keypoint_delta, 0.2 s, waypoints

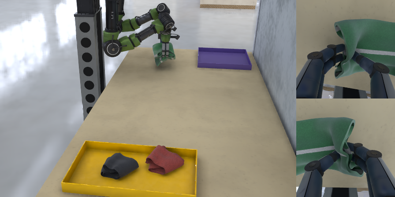R 107 664 2028, 0 100 0, -2 0 -100, 2, tips 0 -12 145, 12 7 147, -12 7 146. L 104 664 2213, 0 100 0, 5 -1 -100, 7, tips 0 14 144, 12 -9 147, -12 -9 146. Base. Camera 1571, 0 43 90, 100 0 0

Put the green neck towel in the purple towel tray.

R560500530500500496500500504t500523488i500481490m500485492 L570500529500500509500500495t500480490i500518491m500517492 B500500500
